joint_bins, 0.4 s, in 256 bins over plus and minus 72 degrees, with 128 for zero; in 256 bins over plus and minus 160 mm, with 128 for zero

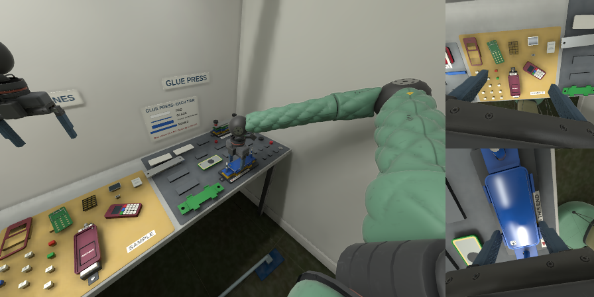R joints 111 61 -122 123 91 -73 131, 636 -311 54, 0 0 -100, -95 -30 0, 68. L joints 109 59 -89 113 106 -101 56, 677 299 322, 0 0 -100, 0 -100 0, 110. Torso joints 578. Base. Camera 143 -34 551, 75 -31 -59, -38 -92 0

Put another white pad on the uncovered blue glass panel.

130 123 132 124 134 125 128 157 128 128 128 128 128 128 128 255 128 128 128 128
